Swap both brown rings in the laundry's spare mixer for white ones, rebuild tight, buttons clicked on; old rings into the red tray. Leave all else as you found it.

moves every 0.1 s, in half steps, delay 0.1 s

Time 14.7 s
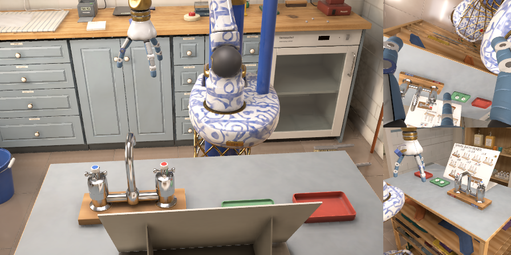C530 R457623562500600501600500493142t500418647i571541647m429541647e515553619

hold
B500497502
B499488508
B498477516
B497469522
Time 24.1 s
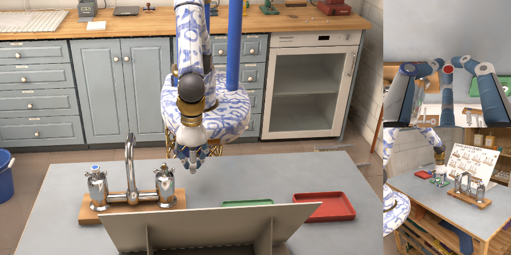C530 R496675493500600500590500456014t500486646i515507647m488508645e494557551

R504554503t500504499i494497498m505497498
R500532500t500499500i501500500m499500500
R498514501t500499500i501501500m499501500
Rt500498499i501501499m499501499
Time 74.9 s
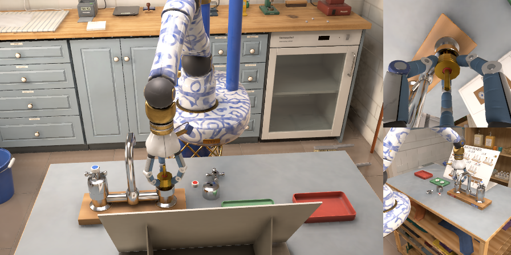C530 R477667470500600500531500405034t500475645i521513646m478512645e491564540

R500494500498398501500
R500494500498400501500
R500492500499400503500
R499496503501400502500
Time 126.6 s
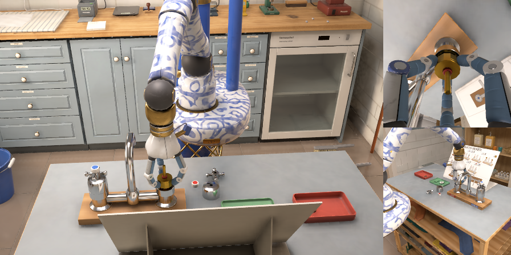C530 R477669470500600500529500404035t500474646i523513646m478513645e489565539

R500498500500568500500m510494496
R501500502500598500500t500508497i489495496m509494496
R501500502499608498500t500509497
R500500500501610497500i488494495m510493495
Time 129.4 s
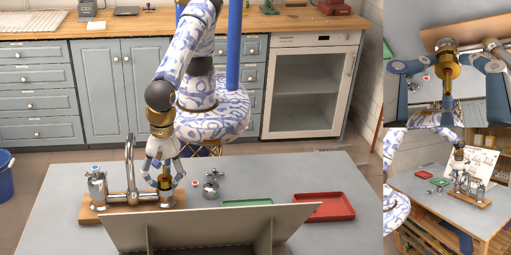C530 R477669470500600500414500550042t500471646i526515646m475514646e506567535

R498498501500396500500
R498500501500396500500i501500500m498501501
R500500500498396501500
R500498500498398501500i501501500
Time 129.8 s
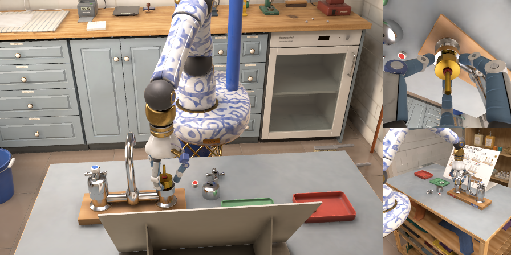C530 R477669470500600500401500483044t500470646i526515646m475515646e500566537

R500498500501398502500
R500500500501396502500
R500500500500396500500
R498500501500398500500
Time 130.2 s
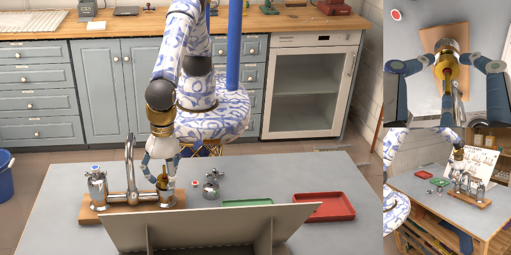C530 R477669470500600500451500413045t500469646i527516646m474515647e495565538

R498500501500398500500
R500498500500396500500
R500498500501396502500
R500500500501398502500
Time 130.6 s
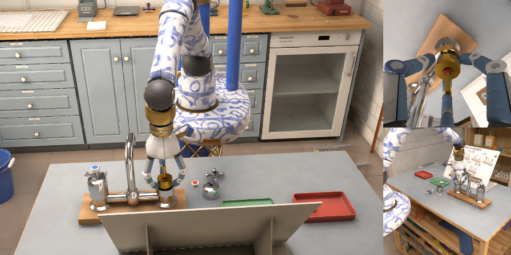C530 R477669470500600500518500402045t500469646i527516646m474515647e490565539

R500500500500396500500
R500500500500396500500
R498500501500398500500
R500500500500422500500
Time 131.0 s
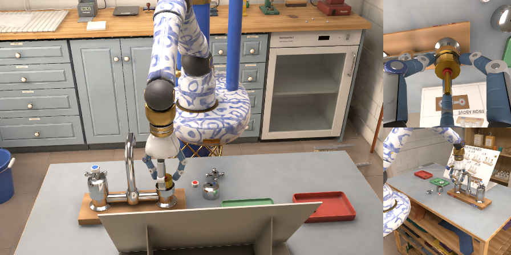C530 R477669470500600500588500453045t500469646i527516646m474515647e485565540

R500500500498464501500
hold
R500498500500500500500
hold
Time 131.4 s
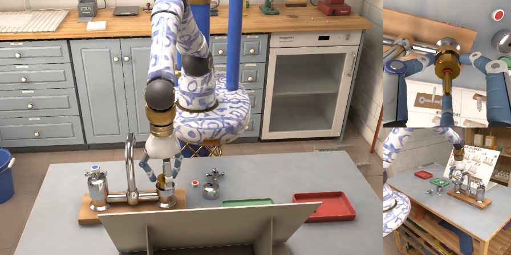C530 R477669470500600499597500477045t500469646i527516646m474515647e482565541

hold
Rt500504500i497498500m504498500
hold
Rt500504500i497498500m504497500
Rt500504500i497498500m504497500
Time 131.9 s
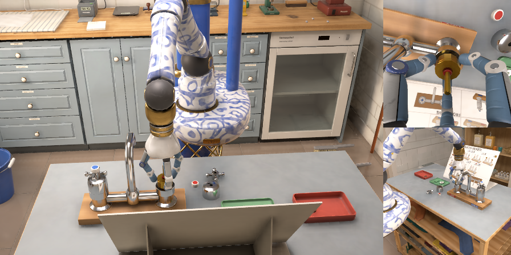C530 R477669470500600500597500477040t500472646i525515646m476514647e482565541

Rt500504500i496498500m500500499
Rt500501500i499500500m502499499
Rt500512495i485491493m517490492
Rt500521490i474485485m528484484
R500500500500524500500
R500500500500564500500t500519491m526485486
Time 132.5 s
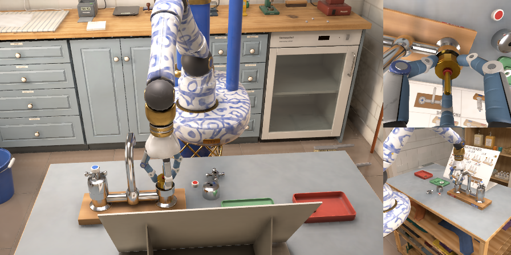C530 R477669470500600500597500474034t500476646i522513646m478513646e482565541

R500500500500592500500m525485486
R502498499499602498500t500520490i474486485m526483484
R502498499499598498500t500523488i470485482m529482481
R502500499499586498500t500525486i467484479m531480479
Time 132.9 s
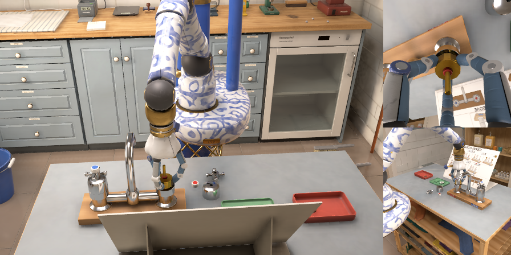C530 R477669470500600500558500419034t500476646i523512646m479513646e486565540

R502498499500572500500t500523488i470486482m528481482
R502498499500560500500t500525487i466485479m530479479
R502498499499550498500t500527485i463484476m532477476
R502498499499542498500t500528484i462485475
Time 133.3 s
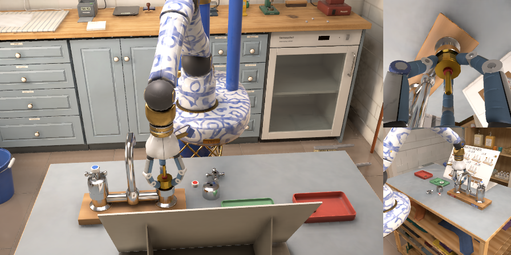C530 R477669470500600500510500401033t500476646i524510646m481514646e490565539

R504498498500536500500m530476476
R504498498500530500500t500528485i461487476m529475477
R504498498500524500500
R504498498500520500500
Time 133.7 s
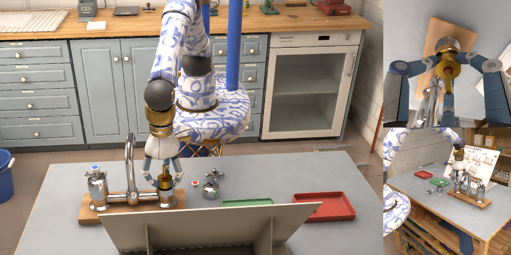C530 R477669470500600500486500401033t500476645i525509646m482515645e492565539

R504498498500520500500i460488476m528473477
R504498498499518498500
R504498498499512498500t500527485i460490476m527472477
hold
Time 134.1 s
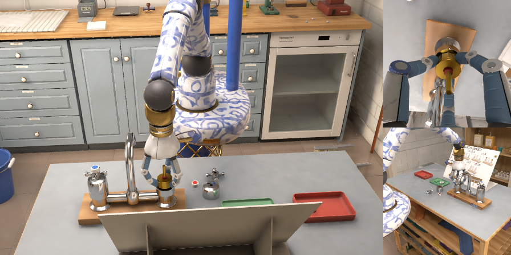C530 R477669470500600500475500403034t500476645i525509646m482516645e493565539

R504498498500504500500i459491476m526470477
hold
Ri458492475m526469476
R504498498500498500500t500515494i476493490m516484490
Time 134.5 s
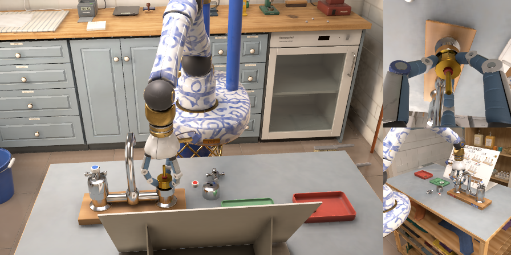C530 R477669470500600500473500404034t500476645i525509646m482516646e493565538

R504498498500492500500t500501500i500499500m501500500
R504498498500490500500t500499500i501500500m500501500
Rt500499500i501501500m499501500
Rt500499499i501501499m499501499
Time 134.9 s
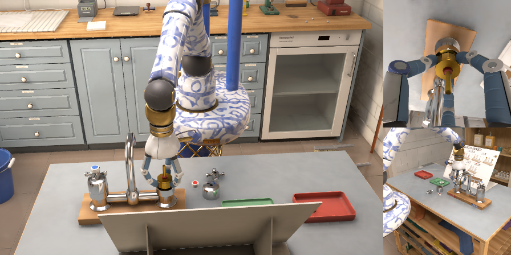C530 R477669470500600500478500402038t500474646i526510646m479517646e493565538

Rt500498499i502501499m499501499
Rt500498499i502501500
hold
R500488500t500493501i505505501m493502501
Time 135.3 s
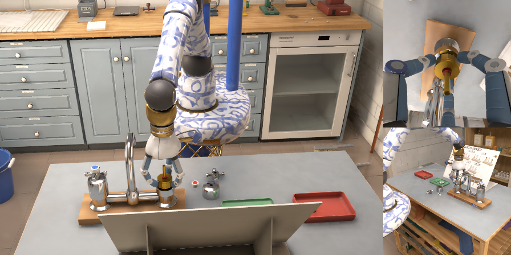C530 R478669470500600500478500402042t500471645i528511646m478518646e493565538

R498470501t500491501i506507501m490502501
R498444501
R501420502i503505500m494501500
R504414503500492500500m497500500
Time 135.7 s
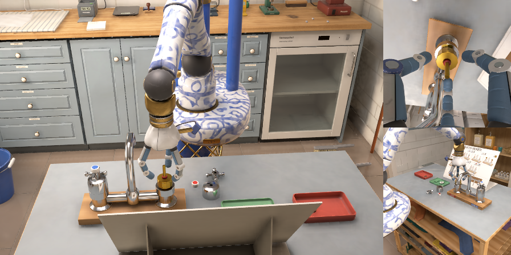C530 R477660470500600500478500402058t500463646i533517647m469519647e493563541

R507424506500480500500
R519438509500470500500
R534450517500466500500t500499500m499500500
R548464522502464499500
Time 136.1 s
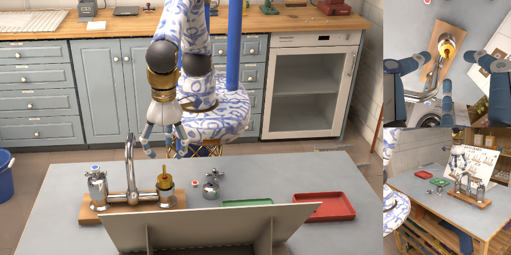C530 R481644471500600499495499400060t500462646i534519646m467519646e494558548

R554480525503462501500
R558498526501462502500
R559510527500462500500
R554524525502462499500
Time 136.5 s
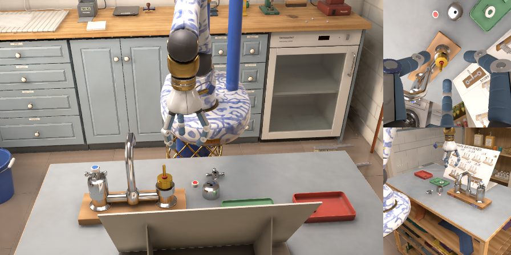C530 R493641477499600499524500403061t500461646i534519646m467519646e497555554

R548538522502464499500
R542548518500464500500
R537552518500462500500
R531558514500462500500
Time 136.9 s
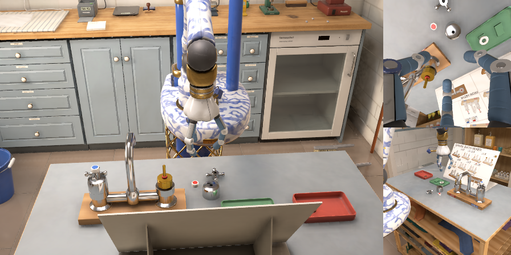C530 R503650481499600500550500414061t500461646i534519646m467519646e499554556

R524562509500464500500
R517564508500464500500
R514564507499462498500
R509564505499464498500
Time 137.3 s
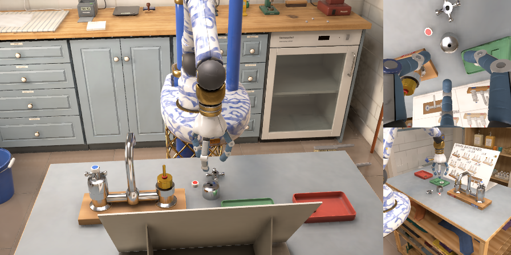C530 R508662483499600500570500429061t500461646i534519646m467519646e500556552

R506564504500464500500
R505558502500468500500
R502546499498478501500
R500528500498488501500
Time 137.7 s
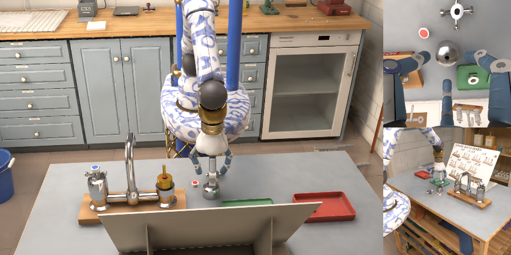C530 R509677484500600500588500452061t500461646i534519646m467519646e499560545

hold
hold
hold
hold
R500514500
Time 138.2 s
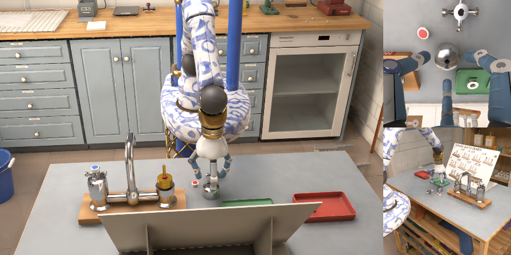C530 R509680484500600500590500455061t500461646i534519646m467519646e499561543

R500528500t500502500i498499500m502499500
R499534498t500504500i496498500m504498500
R500532500
R500518500t500504500i496498500m504498500
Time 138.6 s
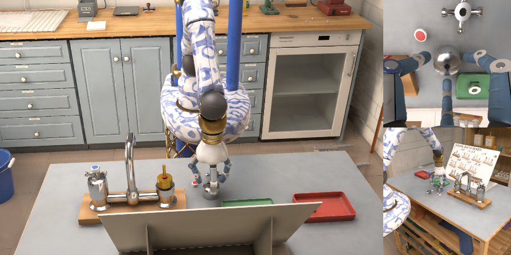C530 R509685484500600500590500455058t500463646i532518646m468519646e499563540

Rt500504500i496498500m503498500
Rt500507498i490495497m510494497
Rt500518494i477487490m523486490
R500500500t500522491i472484486m528484485
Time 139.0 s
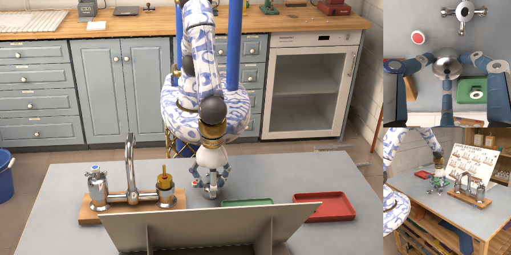C530 R509687484500600500589500455049t500468646i528516646m472516646e499564539

Rt500520492i475486488m526485487
R500496500t500517494i479488491m523488490
R500484500t500516495i481489492m521489491
R497468499t500515495i482490492m520489492
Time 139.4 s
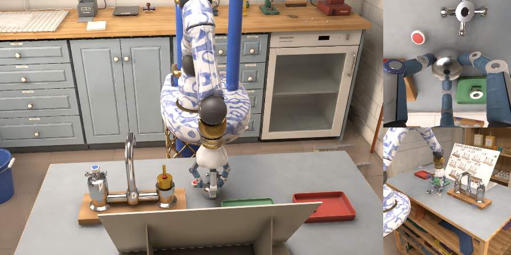C530 R509687484500600500589500455045t500469646i526515645m473515646e499564539

R487446495t500514495m518489492
R474426488t500513495i483491493m517490493
R461418483t500513496i484491494
R450416479t500512496m516491494
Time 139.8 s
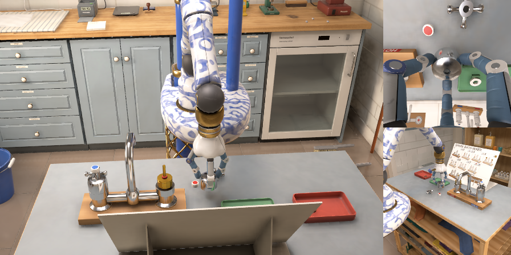C530 R506676483500600499589500455046t500469646i527515646m473515646e497560545

R442418474
R436422472i485492494
R433426470
R432432468
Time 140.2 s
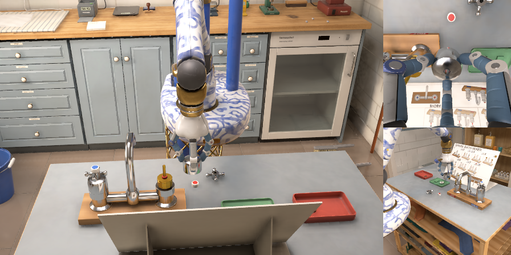C530 R496660478500600499589500455046t500469646i527515646m473515646e493557550

R437448470
R446468475
R463496482t500511496m515491494
R477520489
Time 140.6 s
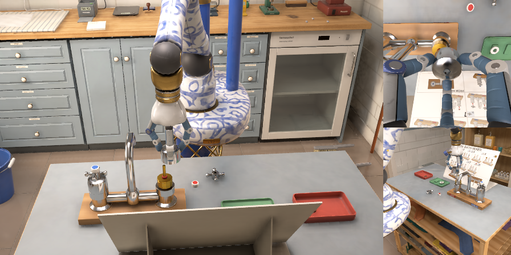C530 R482647471500600500589500455046t500469646i527515646m473515646e489558548

R489542494
R497554499500500500500t500512496
R500544500t500513496m516491494
R500528500
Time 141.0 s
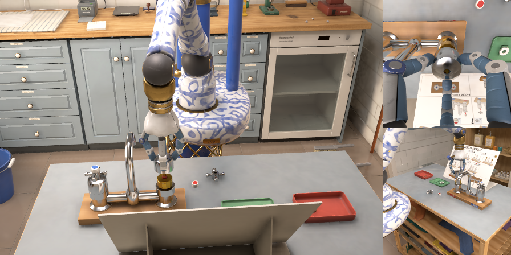C530 R477654469500600500589500455046t500469646i527515646m473515646e487561545

R501518502
R503514501
R502508499
R500502500
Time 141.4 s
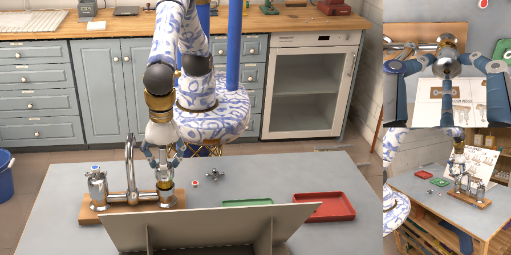C530 R478659469500600500589500455046t500469646i527515646m473515646e486562543

hold
hold
R500514500
R500530500
R499534498
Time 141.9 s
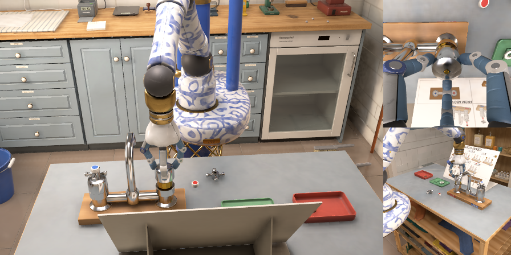C530 R478661470500600500589500455046t500469646i527515646m473515646e486563543

R500528500t500509497i489494496m511493496
R500516500t500503499i496498499m504498499
R500504500500498500500t500499500i501500500m499500500
Rt500499500i501500500m499501500
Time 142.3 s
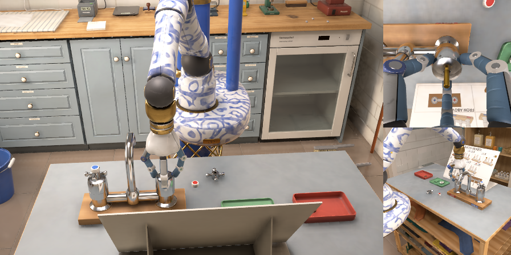C530 R478667469500600500589500455046t500469646i527515646m473515646e486564540

Rt500498500i501501500m499501500
Rt500498500i502501500m498501500
Rt500498500
R500496500t500498500i502501500m498501500
R501482502t500492500i507504500m493504500
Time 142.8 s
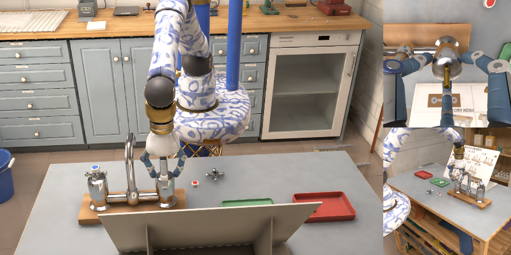C530 R478667469500600500590500456053t500465646i530517646m470517646e486565540

R501462502t500490500i509506500m491506500
R500442500i508505500m492505500
R501430502
R505442506t500498500
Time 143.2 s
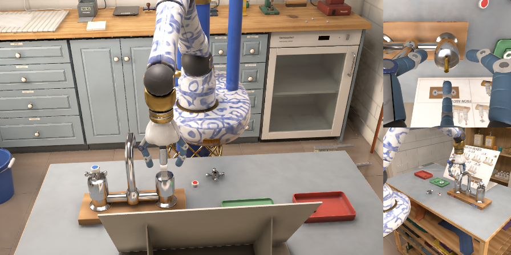C530 R478659469500600500590500456071t500456646i537521646m463522646e486562543

R510466513
R528492527
R545512545t500499501
R559532561
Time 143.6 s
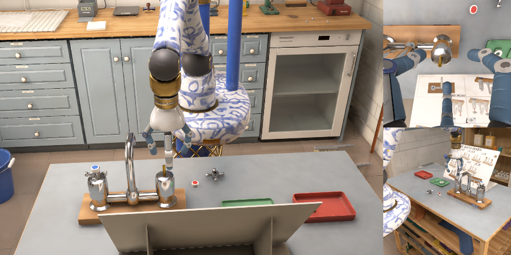C530 R482652474500600500590500456075t500454646i539522646m461523646e489558549

R566544566
R569552567500502500500
R567556568
R564560565
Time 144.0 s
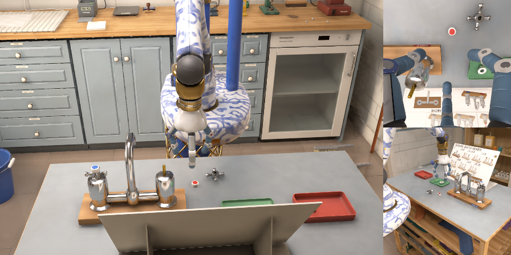C530 R497662488500600499589500455075t500454647i539523646m461523646e494554556

R560562562
R558566557502500499500
R550564550502502499500
R533554533
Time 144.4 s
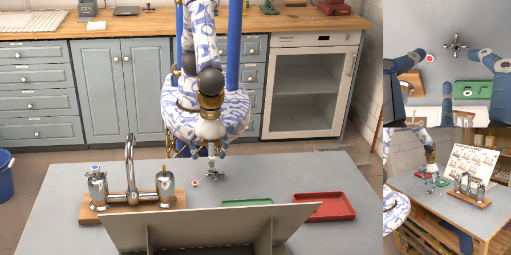C530 R510676502499600500589500455075t500454647i539523646m461523646e499553557

R517540517
R505522506
hold
hold
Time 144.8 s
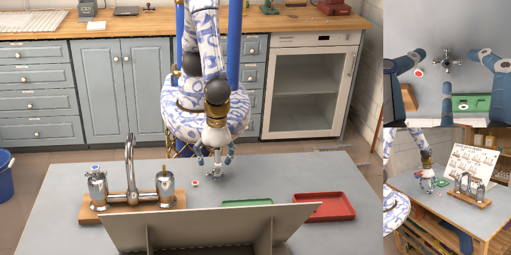C530 R513683505500600500589500454075t500454647i539523646m461523646e501555553

hold
R500512500500498500500
R500524500500496500500t500503500i498499501m502499501
R500528500t500509500i493496501m507496501
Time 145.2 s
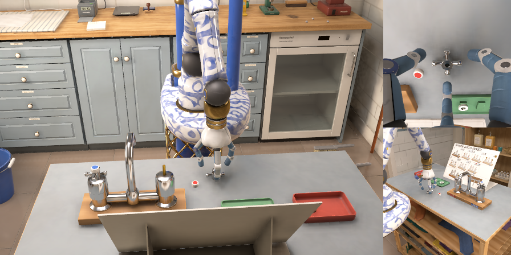C530 R513685505500600500589500455075t500454647i539523646m461523646e501556552

R500526500t500512499i490494500m510494500
R498516501t500512500i489494500m511494500
Rt500512500i489494500m499500500
Rt500512500i489494500m496502500
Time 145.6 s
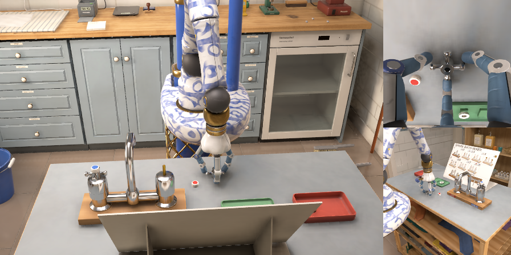C530 R513690505500600500590500456052t500467647i529517647m470517647e501558548

Rt500513500i489494500
Rt500503499i497498499m506497499
Rt500506497i491494495m517490496
Rt500509495i487493493m522487494
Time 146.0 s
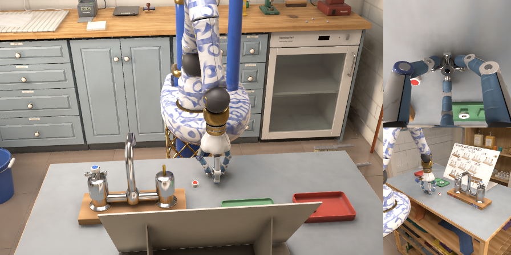C530 R513690505500600500590500456039t500478646i520511646m468519647e501558548

Rt500508497i489495495m517490495
Rt500508497i490498496m517490494
Ri491500497
Rm518489493
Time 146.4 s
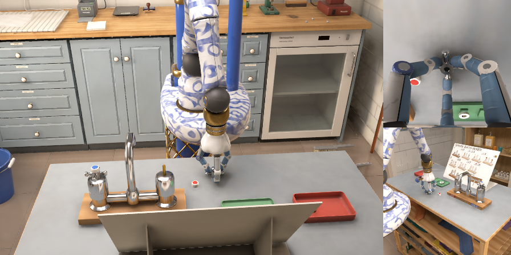C530 R513690505500600500590500456030t500481645i517506644m472517647e501558548

Ri490500497m518488493
Rm519488493
Rt500507497i489500496
Rm519487492
Rt500508497i488500496m520487492
hold
Rm521487491
R500498500t500509496i487500495
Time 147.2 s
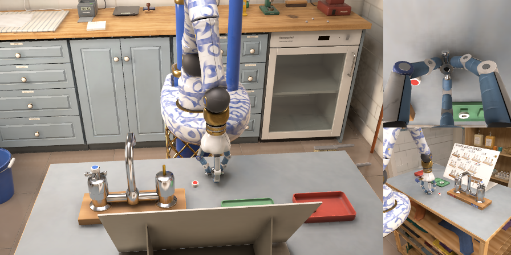C530 R513689505500600500590500456030t500481645i516506644m471516647e501558548

R500486500m522486491
R499470498
R490446489i486500494
R477428480t500509496m522486490
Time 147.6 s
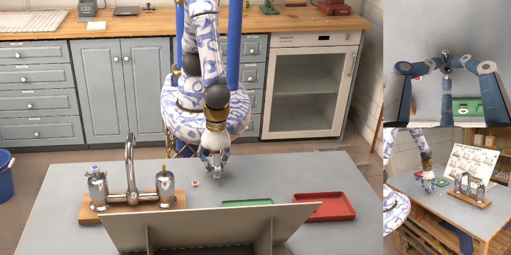C530 R513685505500600500590500456029t500482644i515506644m471516647e501556550

R465422468
R455424455
R448430445
R442436443500502500500
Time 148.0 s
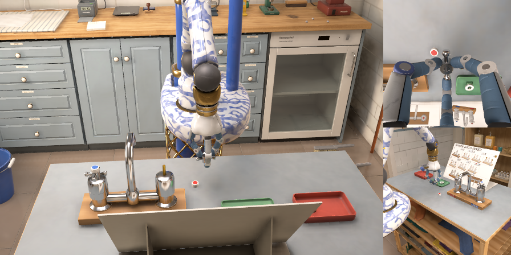C530 R505668497500600500590500456029t500482644i515506644m471516647e497553559

R441440441
R438444439
R437450437
R437452437i486501494m523487489
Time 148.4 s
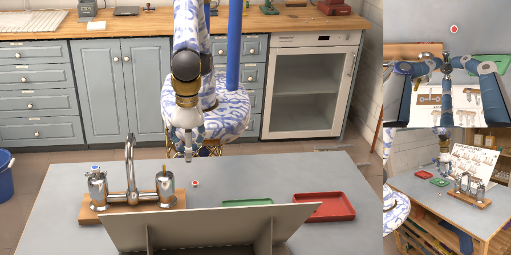C530 R493656485500600500589500455029t500482644i515506644m471516647e493554556

R441462441
R449474447
R463494464
R480508481498502501500
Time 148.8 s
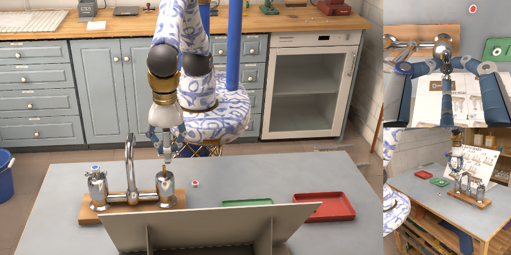C530 R479648471500600500589500455029t500483644i515507644m471516647e488558549

R492516493
R499518498
R500520500
R500516500t499507497i487501495m524487490
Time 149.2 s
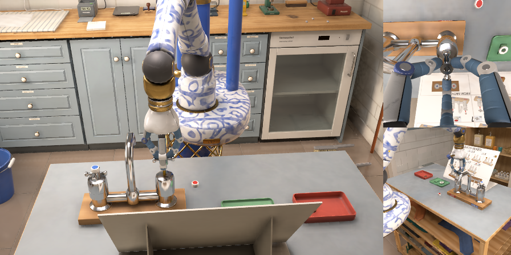C530 R477652469500600500589500454029t500483644i515507644m471516647e487560546

R500508500
hold
hold
R500512500
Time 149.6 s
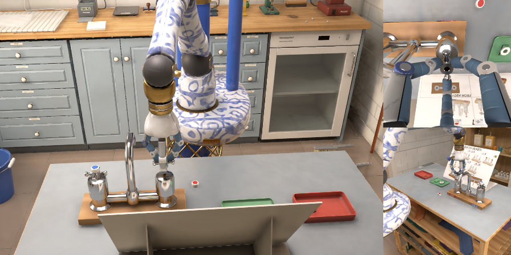C530 R477654469500600500589500454029t500483644i515507644m471516647e487561545

R500526500
R500530500
R501526502t499505498i490501497m519490493
R500514500t500502499i497500499m507496498
